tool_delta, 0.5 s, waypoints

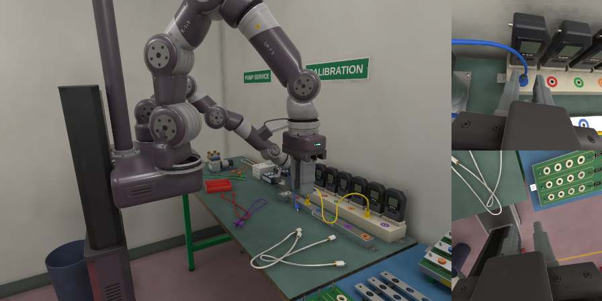R 164 236 556, 1 100 0, 32 0 -95, 23. L 345 420 1092, 78 61 18, 26 -5 -96, 24. Base. Camera 533, -1 25 97, 100 5 0

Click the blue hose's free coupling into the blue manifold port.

R500500500500500500500 L475508430478462446500
